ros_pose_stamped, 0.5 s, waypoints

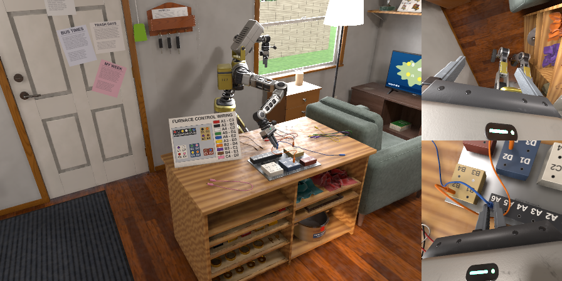R 229 -670 75, 48 -34 -81, -58 -82 0, 11. L 283 288 349, 0 0 -100, 0 -100 0, 110. Base. Camera -98 -2383 990, -4 89 -45, 100 2 -5
right_pose: {position: {x: 0.2286, y: -0.6697, z: 0.0753}, orientation: {x: 0.907, y: -0.289, z: 0.292, w: 0.092}}
right_gripper: {position: 0.0106}
left_pose: {position: {x: 0.2828, y: 0.2880, z: 0.3487}, orientation: {x: 1.000, y: 0.000, z: 0.000, w: 0.000}}
left_gripper: {position: 0.1100}
base: {forward: 0.0000, left: 0.0000, turn_left: 0.000}

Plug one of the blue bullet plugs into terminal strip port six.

right_pose: {position: {x: 0.2280, y: -0.6691, z: 0.0681}, orientation: {x: 0.907, y: -0.289, z: 0.292, w: 0.092}}
right_gripper: {position: 0.0000}
left_pose: {position: {x: 0.2824, y: 0.2890, z: 0.3489}, orientation: {x: 1.000, y: 0.000, z: 0.000, w: 0.000}}
